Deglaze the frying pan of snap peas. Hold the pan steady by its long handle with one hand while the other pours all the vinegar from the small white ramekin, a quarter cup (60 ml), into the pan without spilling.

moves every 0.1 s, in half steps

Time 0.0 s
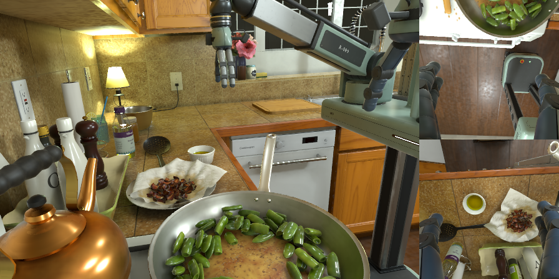C517 R513524463500600500517500401126t500425646i512574647m488574647e535472471 L569524337500600500483500599126t500575645i512426647m488426647e585473353

R499498502 L499498502t500499500i500501500m500501500
R499504502498502499500 L498500506502498501500t500488500i500512500m500512500
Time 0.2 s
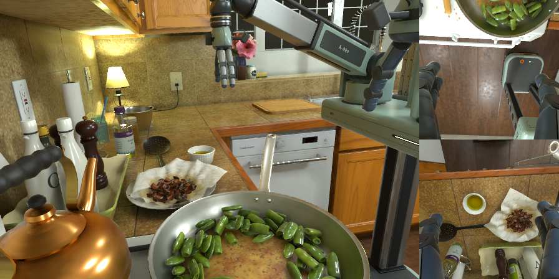C517 R513523463500600500517500401126t500425646i512574647m488574647e535472471 L569524337500600500483500599126t500574646i512427647m488427647e585473353

R496512505497506497500 L495504511503496503500i500512500m500512500
R493528510492512493500 L490510520506494506500t500489500i500511500m500511500
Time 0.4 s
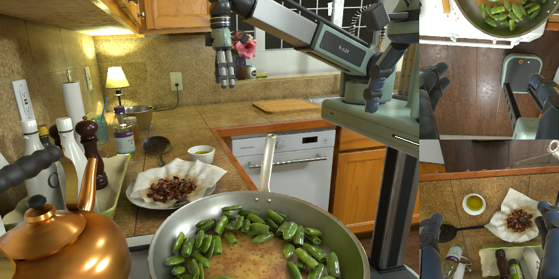C517 R513525463501600499515499401126t500425646i512574647m488574647e535473471 L568524338499600501482499598110t500564646i512437647m488437647e585473353

R487542515487518488500 L484518531509490511500t500493499i500511499m500511499
R483554522484526484500 L481522540513486512500t500494500i500511500m500511500
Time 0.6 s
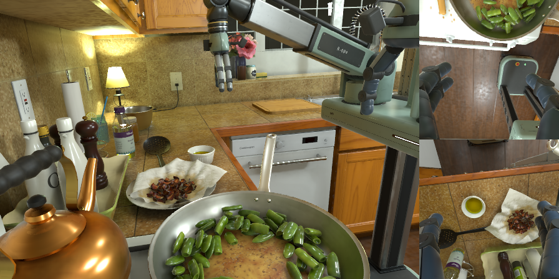C517 R512528464504600495510495401126t500425646i512574647m488574647e533475474 L567526340496600503480496598100t500560646i512443647m488443647e585474354

R480562525481530481500 L478526550516482516500t500494500i500511500m500511500
R480562529479534479500 L477526554520480517500t500494500i500512500m500512500
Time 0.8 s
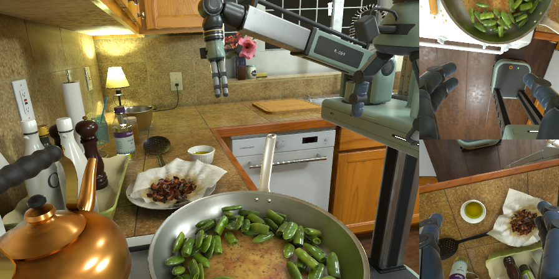C517 R511533466509599489501489401126t500425646i512574647m488574647e529480478 L565528344492599508475490596090t500557646i512449647m488449647e586476355

R480562531478536476500 L478526556522478517500t500493500i500512500m500512500
R479558533478536476500 L480524557522478515500t500492500i500505500m500505500
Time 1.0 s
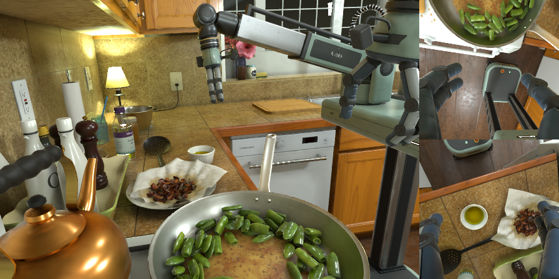C517 R509538468514597482489484402126t500425646i512574647m488574647e525485483 L563530349486598513470483594079t500553646i512457647m488457647e588479357

R481554534478538476500 L481522555522478515500t500491500i500505500m500505500
R481550534478538476500 L481520555525478514500t500491500
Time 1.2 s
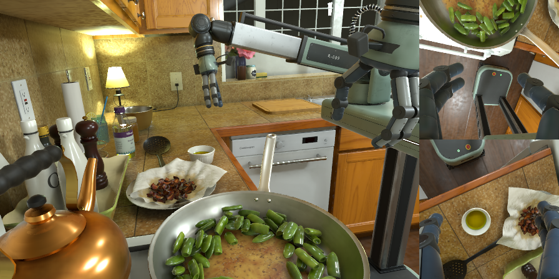C517 R508543471518595475478479405126t500425646i512574647m488574647e521490489 L561532353481597518465476591072t500548646i512458647m488458647e589482358

R483546534478538476500 L481518553525476514500t500502500i500501500m500501500
R483544534478536476500 L482518551526476512500t500497500i500507500m500507500
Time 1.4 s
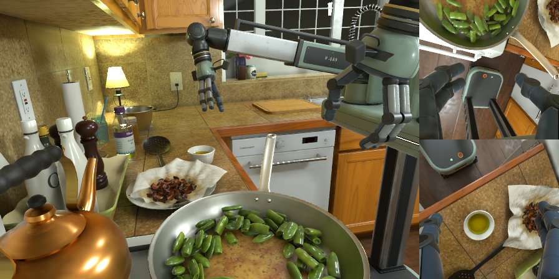C517 R506547473521592467467475409126t500425646i512574647m488574647e518494495 L560534358476594523460469586070t500547646i512459647m488459647e590484359

R483542534479536474500 L483518549526476510500t500497500i500501500m500501500
R483540534479536474500 L484518550528476511500
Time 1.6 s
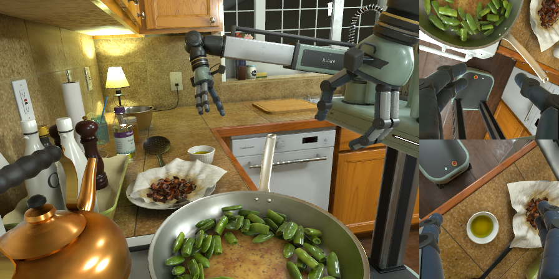C517 R505550476524588459456472415126t500425646i512574647m488574647e516499501 L558535362472592528455461581065t500544646i512462647m488462647e592487361

R483538534479536474500 L484520550529476509500t500500499i500499500m500499500
R484538533481536475500 L484520550529476509500t500498500i500499500m500499500
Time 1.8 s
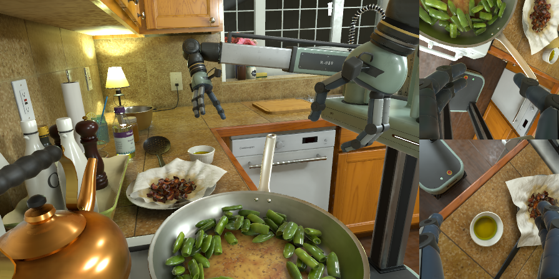C517 R504553478526584451445471421126t500425646i512574647m488574647e513504507 L557537366467588534451454574065t500544645i512461647m488461647e593490362

R484536533481536475500 L484520550529476507500t500498500
R484538533481536475500 L483522547529474507500
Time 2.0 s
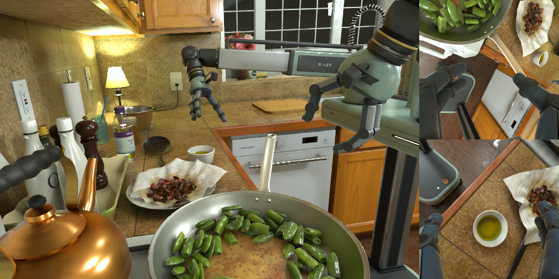C517 R502556481526579444436471429126t500425646i512574647m488574647e512509513 L555539370463585538447447566064t500542646i512461647m488461647e594493363

R484538533479536474500 L483524547530474505500
R484540531479536473500 L482526545530474505500
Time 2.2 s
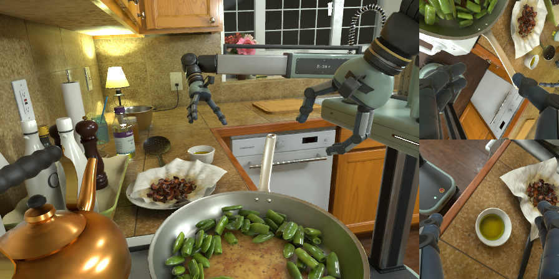C517 R501559483525574437427472438126t500425646i512574647m488574647e511514518 L554541374459581542443441558063t500542646i512461647m488461647e596497365

R484540531479534473500 L482528545530476503500
R483540528479534473500 L482530543530476503500
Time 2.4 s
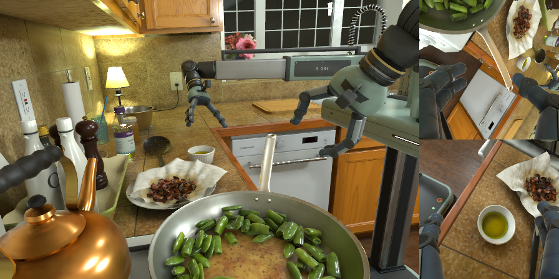C517 R500563485525568431419475447126t500425646i512574647m488574647e510520524 L552543378455577546440436548063t500541646i512461647m488461647e597501366

R483542528479534473500 L482532543533476502500
R481544528479534473500 L481534542533476502500
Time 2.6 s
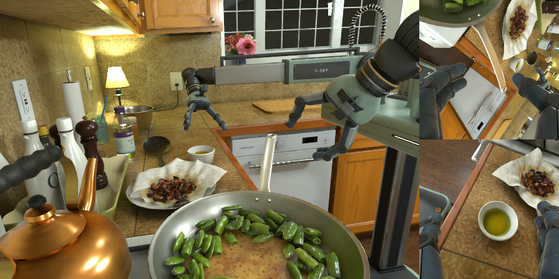C517 R498566487523562425413479456126t500425646i512574647m488574647e509526529 L550545381451572550438432538063t500541646i512461647m488461647e598505367

R481546526479534473500 L481538542533476502500
R481550526477534472500 L479540541534474500500
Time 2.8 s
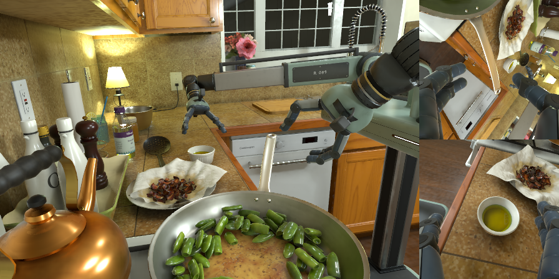C517 R496570489520555419407483466126t500425646i512574647m488574647e509532534 L549549385448567553436428527063t500541646i512461647m488461647e598510369

R480552523477534472500 L477544541534474500500
R481552521479532473500 L478544537532476498500
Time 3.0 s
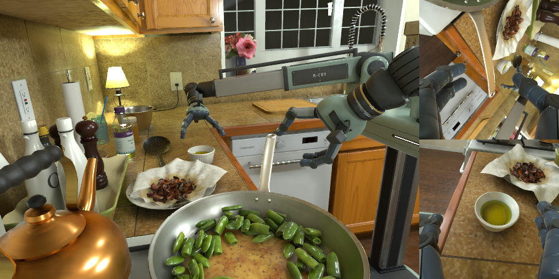C517 R495574491516548414404489476126t500425646i512574647m488574647e509539538 L546552388444562555434426516063t500541646i512461647m488461647e599515371

R482548517481528475500 L479544533530480499500
R485542514483522480500 L483538526523484499500
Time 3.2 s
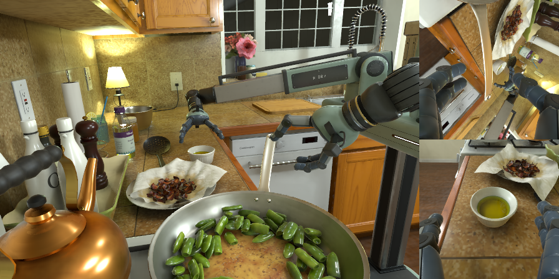C517 R493578492512543410401495484126t500425646i512574647m488574647e510546541 L545556391441558557433426506063t500541646i512461647m488461647e599520372

R489532509488518486500 L485530521519486500500
R492520504492512491500 L492518512
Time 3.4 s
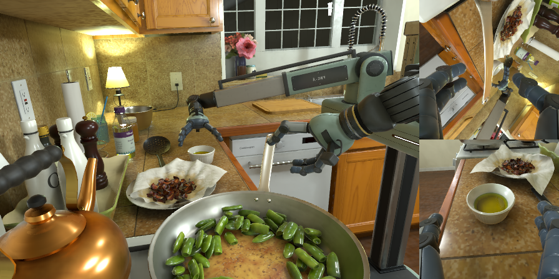C517 R492580493510539408401499489126t500425646i512574647m488574647e510551543 L543558393439555557433426499063t500541646i512461647m488461647e600524374

R497510503495506494500 L496508507
L499502502503498499500
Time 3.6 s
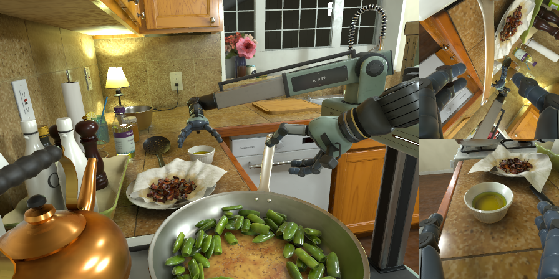C517 R492581493509537408400500491126t500425646i512574647m488574647e510553544 L543559393438554557433426498063t500541646i512461647m488461647e600525374

hold
hold
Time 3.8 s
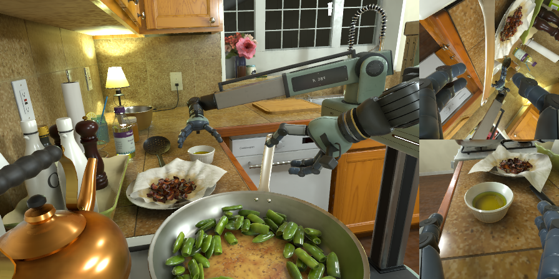C517 R492581493509537408400500490126t500425646i512574647m488574647e510553544 L543559393438554558433426497063t500541646i512461647m488461647e600525374

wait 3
L500498500
R501496498
hold
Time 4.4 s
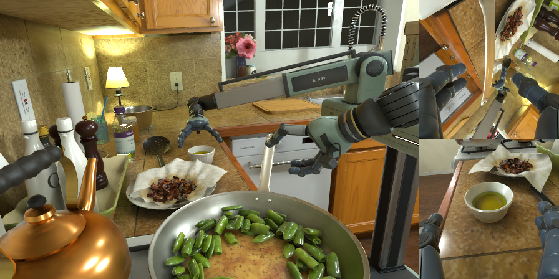C517 R492581493509537408400500490126t500425646i512574647m488574647e510553544 L543559393438554558433426497063t500541646i512461647m488461647e600525374

hold
R500498500 L500498500
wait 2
R501504490t500506500i500493500m500493500 L494502505t500493500i500507500m500507500
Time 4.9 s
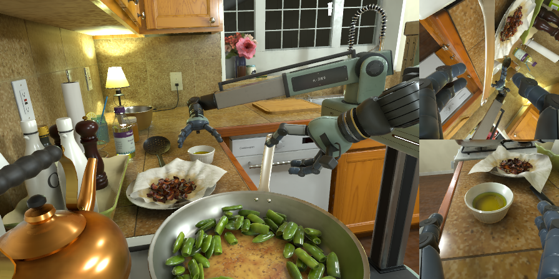C517 R492581493509537408400500490126t500425646i512574647m488574647e510553544 L543559393438554558433426497063t500541646i512461647m488461647e600525374

R503510476t500507501i500499500m500499500 L489506509t500498500i500501500m500501500
R506518456t500506502i500496501m500496501 L479516519t500494499i500505499m500505499
